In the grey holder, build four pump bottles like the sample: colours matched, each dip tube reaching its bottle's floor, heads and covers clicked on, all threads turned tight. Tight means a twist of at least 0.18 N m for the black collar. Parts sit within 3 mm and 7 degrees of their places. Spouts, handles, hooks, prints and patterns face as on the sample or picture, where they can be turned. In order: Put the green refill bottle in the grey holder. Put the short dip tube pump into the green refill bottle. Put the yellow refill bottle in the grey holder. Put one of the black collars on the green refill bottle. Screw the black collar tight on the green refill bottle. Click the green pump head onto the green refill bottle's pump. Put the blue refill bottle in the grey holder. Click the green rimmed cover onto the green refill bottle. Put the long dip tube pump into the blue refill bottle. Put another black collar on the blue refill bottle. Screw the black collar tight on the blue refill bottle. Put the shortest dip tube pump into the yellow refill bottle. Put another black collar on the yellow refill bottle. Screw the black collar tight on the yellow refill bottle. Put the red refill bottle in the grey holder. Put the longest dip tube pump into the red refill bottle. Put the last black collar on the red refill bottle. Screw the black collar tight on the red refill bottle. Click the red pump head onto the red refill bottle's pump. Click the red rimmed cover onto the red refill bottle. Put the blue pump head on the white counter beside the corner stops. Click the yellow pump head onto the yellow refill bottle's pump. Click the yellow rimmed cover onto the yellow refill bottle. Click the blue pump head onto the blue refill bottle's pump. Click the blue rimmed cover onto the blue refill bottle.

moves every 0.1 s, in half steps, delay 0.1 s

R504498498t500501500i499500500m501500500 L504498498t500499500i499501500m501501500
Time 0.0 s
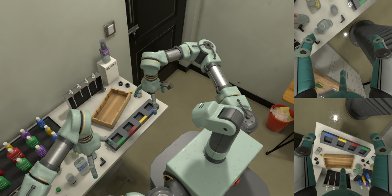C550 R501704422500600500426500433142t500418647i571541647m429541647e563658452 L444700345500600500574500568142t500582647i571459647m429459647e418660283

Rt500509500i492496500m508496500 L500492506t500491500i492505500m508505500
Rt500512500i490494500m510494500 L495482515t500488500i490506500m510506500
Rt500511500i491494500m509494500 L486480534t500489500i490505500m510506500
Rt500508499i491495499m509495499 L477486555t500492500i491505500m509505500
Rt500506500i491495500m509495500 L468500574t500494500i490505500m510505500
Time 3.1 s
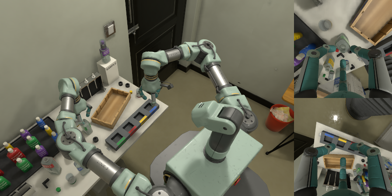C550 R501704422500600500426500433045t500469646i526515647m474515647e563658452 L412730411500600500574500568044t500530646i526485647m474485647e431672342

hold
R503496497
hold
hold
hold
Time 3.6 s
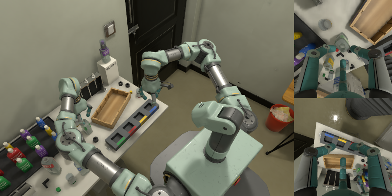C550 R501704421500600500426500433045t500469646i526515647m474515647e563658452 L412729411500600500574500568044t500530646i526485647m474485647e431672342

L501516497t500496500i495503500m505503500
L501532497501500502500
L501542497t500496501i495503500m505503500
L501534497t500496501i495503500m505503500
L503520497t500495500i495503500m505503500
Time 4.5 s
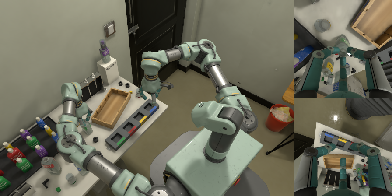C550 R501704421500600500426500433045t500469646i526515647m474515647e563658452 L412737411500600500574500568022t500520647i517491647m484491647e430677342

Lt500499499i499500499m505503499
Lt500496498i494503497m505503497
Lt500491495i488507493m511506493
Lt500486493i482510490m516509490
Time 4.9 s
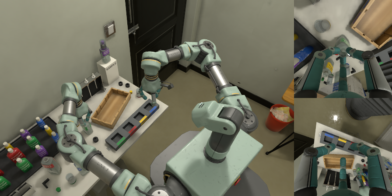C550 R501704421500600500426500433045t500469646i526515647m474515647e563658452 L412737411500600500574500568017t500518647i515492647m487492647e430677342

Lt500486493i483510490
hold
Lt500487494
hold
hold
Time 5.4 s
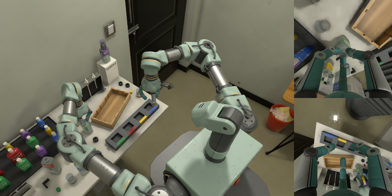C550 R501704421500600500426500433045t500469646i526515647m474515647e563658452 L412737411499600500574500568015t500516646i513492646m487493646e430677342

L503474497
L507450495500492500500
L530430488500470500500
L558430478500442500500
L584440467500416500500e482490473
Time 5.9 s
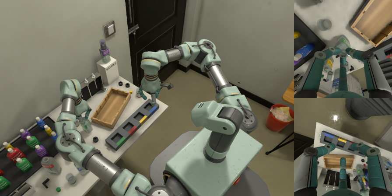C550 R501704421500600500426500433045t500469646i526515647m474515647e563658452 L413731411500600500570500572015t500516646i513492647m487493646e430673341

L597454462500398500500
L603468462500388500500
L605478461500382500500
L607486460499380498500
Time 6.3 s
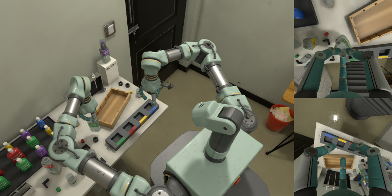C550 R501704421500600500426500433045t500469646i526515647m474515647e563658452 L429722405499600500521500598015t500516646i513492647m487493646e426672335

L609492461499382498500
L604502463499398498500
L592512466500418500500e507534512
L564526476500448500500e505524507
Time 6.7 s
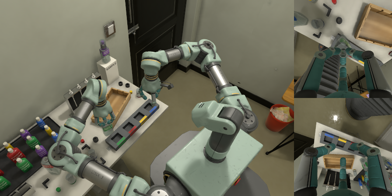C550 R501704421500600500426500433045t500469646i526515647m474515647e563658452 L445720399499600500460500592015t500516646i513492647m487493646e426677333

L533532486500472500500e501518502
L511526495
Li484511490m516509490
hold
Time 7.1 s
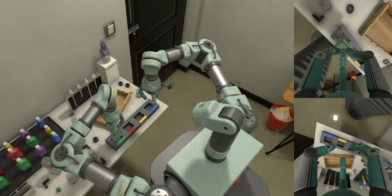C550 R501704421500600500426500433045t500469646i526515647m474515647e563658452 L455725396499600500434499575015t500516646i513492647m487493646e426682334

L501494497
hold
hold
hold
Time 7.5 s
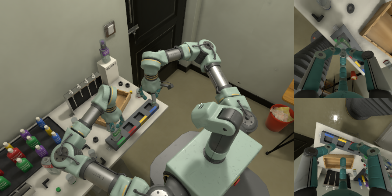C550 R501704421500600500426500433045t500469646i526515647m474515647e563658452 L455726396499600500434500575015t500516646i513493647m487493646e426682334

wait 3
L499498498
hold
hold
L502498499
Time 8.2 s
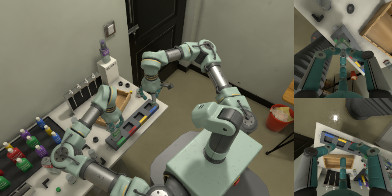C550 R501704421500600500426500433045t500469646i526515647m474515647e563658452 L455726396499600500434500575015t500516646i513493647m487493646e426682334

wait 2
L503504501498502501500
L504510505496504502500
L504518505
L503524503
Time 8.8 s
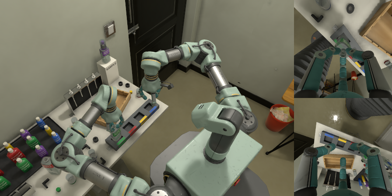C550 R501704421500600500426500433045t500469646i526515647m474515647e563658452 L455727396499600499434500575015t500516646i513493647m487493646e426682334

L502530499
L501534497
L501530497
L501524497
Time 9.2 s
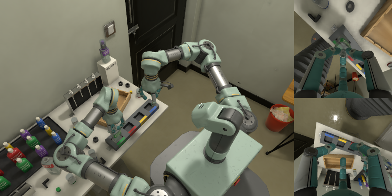C550 R501704422500600500426500433045t500469646i526515647m474515647e563658452 L455731397499600498435501576015t500516646i513493646m487493646e427685335

hold
L501504497
hold
hold
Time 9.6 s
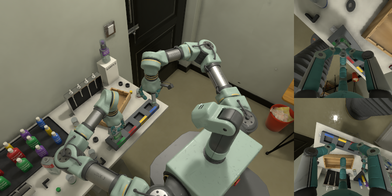C550 R501704421500600500426500433045t500469646i526515647m474515647e563658452 L455735397499600498435501576015t500516646i514493646m487493646e427687335

L502498499t500493497i492506495m508504496
L502494499t500501500i499500500m501500500
L502480499t500502500i501499500m499499500
L501464497t500503500i502499500m498499500
L501444497t500503500i503498500m497498500
L501436497t500505500i506497500m494497500
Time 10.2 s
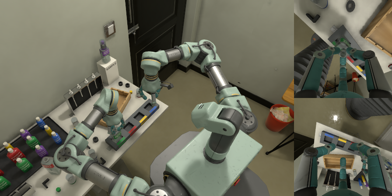C550 R501704422500600500426500433045t500469646i526515647m474515647e563658452 L455734397499600498435501576019t500519647i515492647m486492647e427685335

L501436497t500503500i505497500
L502448499t500502500i503498500
L502468499
hold
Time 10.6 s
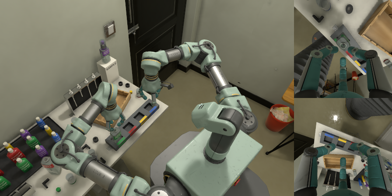C550 R501704421500600500426500433045t500469646i526515647m474515647e563658452 L455723397499600498435500576030t500523647i520489647m481489647e427678335

L501496497500502500500
hold
hold
hold
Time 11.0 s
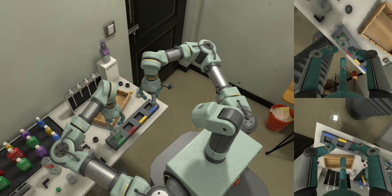C550 R501704421500600500426500433045t500469646i526515647m474515647e563658452 L455721397499600498435501576030t500523647i520489647m480489647e427676336

B505495506
B514487515
B525477527
B535469537
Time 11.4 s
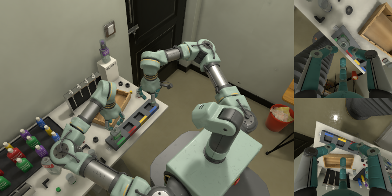C550 R500703422500600500427500431045t500469646i526515647m474515647e561658455 L454721396499600499434500575030t500523647i520489647m480489647e427676336

B543462545
L503500507 B548458550
B550457552
B549458552
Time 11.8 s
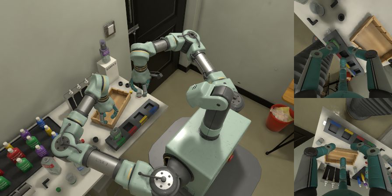C550 R487704438500600500436500423045t500469646i526515647m474515647e545658476 L445722408499600498426501567030t500523647i520489647m480489647e425677343

B546461549
B540465543
B532472534
B522480524
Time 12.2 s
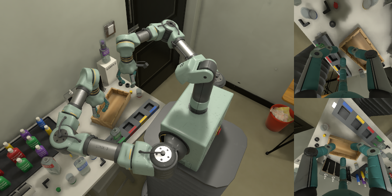C550 R470704453500600500447500415045t500469646i526515647m474515647e522658498 L433721416499600498417501556030t500523647i520489647m480489647e422676349

B511490512
hold
hold
hold
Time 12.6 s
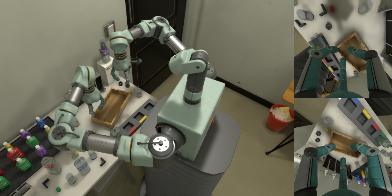C550 R464704457500600499451500413045t500469646i526515647m474515647e514658504 L428722419499600497415501553030t500523647i520489647m480489647e421676351

hold
hold
hold
hold
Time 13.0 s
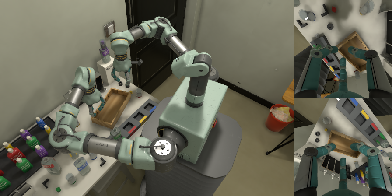C550 R465704455500600500451500413045t500469646i526515647m474515647e514658504 L429721417499600498415500553030t500523647i520489647m480489647e421676351

hold
hold
hold
hold
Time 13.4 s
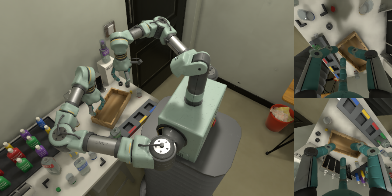C550 R465704456500600500451500413045t500469646i526515647m474515647e514658504 L429721418499600498415501553030t500523647i520489647m480489647e421676351

R484484509500498500500t500501500i499499500m501499500 L491482484t500501500i501499500m499499500
R463470520501496502500t500503499i495497498m505497498 L478468463500498500500t500507500i506496500m494496500
R430470535501492502500t500513496i483490493m517490493 L458468431
R404484546500490504500t500504499i495497498m505497498 L443484404502496499500
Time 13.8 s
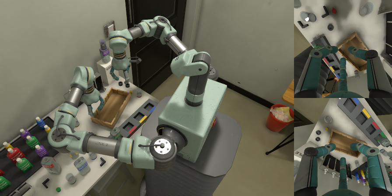C550 R464703457500600500451500413044t500470646i526515647m474515647e514656503 L428720417499600498415501553032t500524647i521488647m479488647e421675349

R386504554500486506500t500512496i486492494m514492494 L432504388502494499500m498499500
R381514558501484508500t500494503i508505504m492505504 L427518385502494499500
R382524560503482507500 L430530388502494499500
R384530561502484506500t500492503 L432540394502494499500
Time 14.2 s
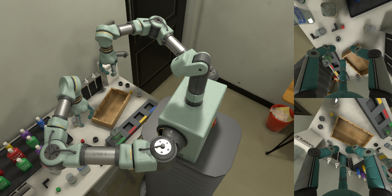C550 R447701465498600499457498410018t500480643i514508642m486508642e508654498 L418718401499600499414500550044t500530647i526485647m474485647e420674330

R390536559502484506500 L439550400502494499500
R398540553502486506500 L445560410500494500500e516542428
R420542542502490506500 L462560434
R445540529502494506500 L477554460
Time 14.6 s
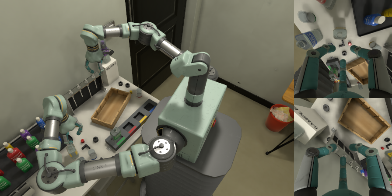C550 R426706476496600500466498406039t500472647i523514646m477514646e496657488 L406726383500600500412500547044t500530647i526485647m474485647e422679313

R473528518 L491534484
hold
hold
hold
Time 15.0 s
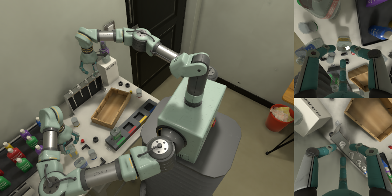C550 R416713481493600500470498405039t500472647i524514647m476514647e491661482 L401735375500600500411500546044t500530647i526485647m474485647e424683309

hold
L502498499
hold
hold
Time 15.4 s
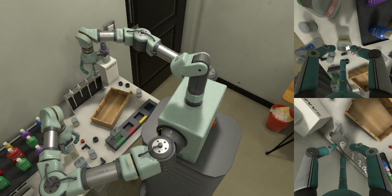C550 R416713481493600501470498405039t500472647i524514647m476514647e491661482 L401735375500600500411500546044t500530647i526485647m474485647e424683309

hold
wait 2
L505496502
R507496501 L506496504
hold
